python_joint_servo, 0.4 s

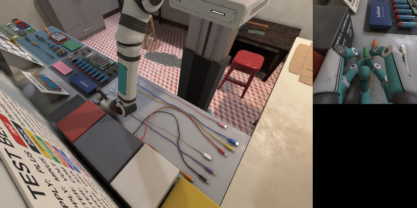R joints -4 91 73 93 -56 124, 612 -170 31, 18 -82 -54, -67 30 -68, 24, tips 0 -29 146, 28 -9 147, 6 7 147, 12 -17 93, -8 -2 146. Torso joints 940. Base. Camera 717 393 669, -40 -44 -80, -72 70 -3
arm.servo_j([-0.068, 1.580, 1.269, 1.616, -0.980, 2.164])
arm.gripper.move(0.024)
arm.move_thumb(0.000, -0.029, 0.146)
arm.move_index(0.028, -0.009, 0.147)
arm.move_middle(0.006, 0.007, 0.147)
arm.move_ring(0.012, -0.017, 0.093)
arm.move_little(-0.008, -0.002, 0.146)
torso.move(0.940)
base.move(0.000, 0.000, 0.000)

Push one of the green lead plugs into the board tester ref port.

arm.servo_j([-0.069, 1.562, 1.289, 1.617, -0.981, 2.164])
arm.gripper.move(0.021)
arm.move_middle(0.003, 0.004, 0.146)
arm.move_little(-0.006, -0.002, 0.145)
